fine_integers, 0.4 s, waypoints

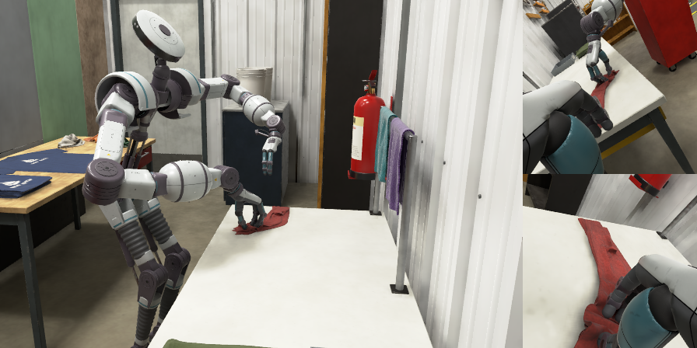R 560 -109 822, 1 1 -100, 56 83 1, 22, tips 22 38 151, 30 80 153, 6 83 153. L 454 355 924, 4 -17 -98, -26 95 -17, 76, tips 21 -10 153, 30 -106 155, 6 -106 154. Base. Camera 1280 -1706 1502, -37 89 -26, 92 39 0
56010,-10855,82173,9125,29980,209,2241,2162,3826,15149,3003,7959,15341,594,8256,15329,45407,35456,92352,-4176,30837,-2710,7635,2124,-955,15304,2979,-10624,15451,584,-10636,15420,0,0,0

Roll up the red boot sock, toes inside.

56302,-10516,81773,9138,30021,200,0,2473,6591,14245,2973,6132,14755,586,7074,15041,45560,35555,92333,-4182,30861,-2560,7643,2109,-992,15303,2973,-10657,15451,589,-10581,15425,0,23,-1
